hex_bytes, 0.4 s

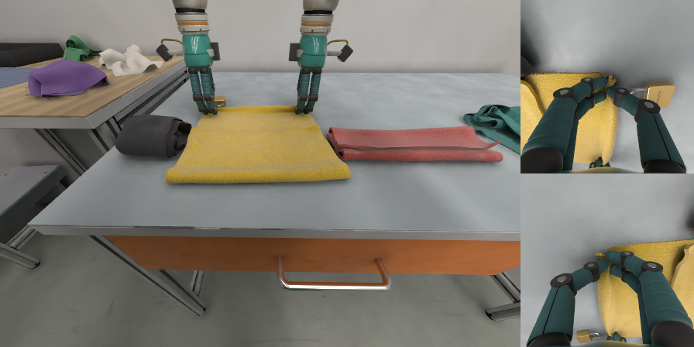R 107 178 440, -1 100 -3, 0 -3 -100, 0, tips 0 -6 142, 12 7 144, -12 9 145. L -127 177 436, 1 100 -3, -1 3 100, 0, tips 0 6 145, 12 -7 146, -12 -8 146. Base. Head 0 43. Camera 351, 0 68 73, 100 0 0

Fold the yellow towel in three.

80C8107A2800800800FFF8008008008008008008008008008017F07AE800800800FFF800800800800800800800800800800800800800800
